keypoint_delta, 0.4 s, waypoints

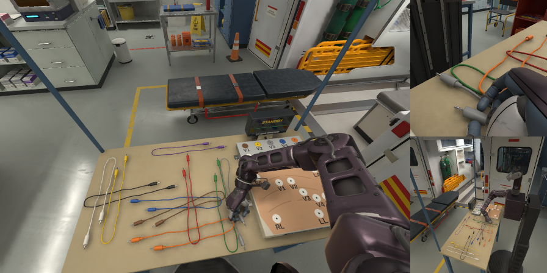R 130 657 166, 28 81 -51, -87 0 -49, 7, tips 14 25 91, 15 53 91, 5 37 58, -8 34 50, -18 33 46. Base. Head -7 49. Camera 1508, 0 76 65, 100 0 0

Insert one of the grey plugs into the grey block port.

R506446516496500493473500491t500493499i499508500m500500504r500500505l500499506
